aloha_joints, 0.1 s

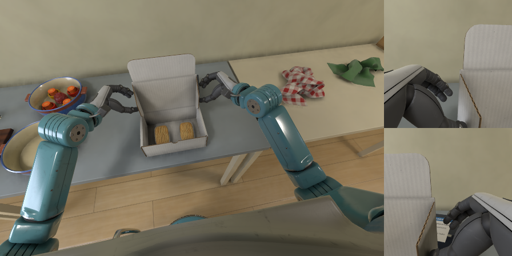R joints 18 20 -15 116 25 -55 51, 538 -123 169, 31 66 -68, 95 -24 20, 50, tips 16 14 125, 21 79 126, 4 79 125. L joints 17 19 -15 117 23 -56 52, 536 124 168, 33 -65 -68, -94 -26 -20, 50, tips 16 -14 125, 21 -79 126, 4 -79 126. Torso joints 329. Base. Camera 130 -12 572, 54 -10 -83, -17 -98 0
[0.293, 0.332, -0.264, 2.046, 0.397, -0.969, 0.914, 0.52, 0.016, -0.014, 0.125, 0.021, -0.079, 0.126, 0.004, -0.079, 0.126, 0.308, 0.344, -0.265, 2.030, 0.438, -0.966, 0.898, 0.52, 0.016, 0.014, 0.125, 0.021, 0.079, 0.126, 0.004, 0.079, 0.125, 0.329, 0.000, 0.000, 0.000]

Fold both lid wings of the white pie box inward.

[0.319, 0.365, -0.250, 1.966, 0.616, -0.921, 0.887, 0.53, 0.017, -0.013, 0.125, 0.021, -0.079, 0.126, 0.004, -0.079, 0.126, 0.340, 0.373, -0.253, 1.942, 0.663, -0.924, 0.869, 0.52, 0.017, 0.014, 0.124, 0.021, 0.079, 0.126, 0.004, 0.079, 0.125, 0.329, 0.000, 0.000, 0.000]
